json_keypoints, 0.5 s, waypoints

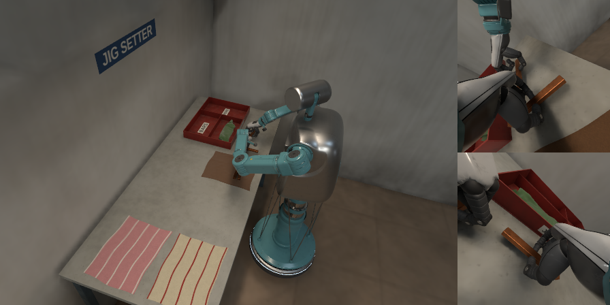R 397 -338 22, 0 -1 -100, 99 -15 0, 4, tips 18 33 106, 18 59 108, 7 44 63. L 387 -186 23, 0 0 -100, 0 100 0, 4, tips 18 -33 107, 18 -59 108, 6 -44 63. Base. Camera 117 1285 1292, 19 -73 -66, -95 -31 6
{"right": {"points": [396.5, -337.7, 141.9, 384.7, -336.5, 21.9, 408.7, -340.1, 21.9], "thumb": [17.7, 32.6, 106.5], "index": [18.2, 59.4, 108.0], "middle": [6.5, 44.4, 62.9]}, "left": {"points": [387.5, -186.2, 142.5, 387.0, -173.7, 22.6, 387.1, -197.9, 22.5], "thumb": [17.5, -32.6, 106.5], "index": [18.1, -59.5, 108.1], "middle": [6.3, -44.3, 63.3]}, "base": [0.0, 0.0, 0.000]}

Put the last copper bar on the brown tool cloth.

{"right": {"points": [398.8, -329.9, 147.6, 386.4, -329.0, 27.8, 406.2, -331.3, 27.4], "thumb": [18.6, 38.2, 103.2], "index": [19.5, 52.3, 104.3], "middle": [6.6, 44.4, 62.8]}, "left": {"points": [384.8, -152.8, 151.6, 381.6, -143.1, 31.7, 387.2, -162.3, 31.6], "thumb": [17.8, -38.5, 103.7], "index": [19.4, -52.9, 105.0], "middle": [6.4, -44.4, 63.3]}, "base": [0.1, -0.1, 0.000]}
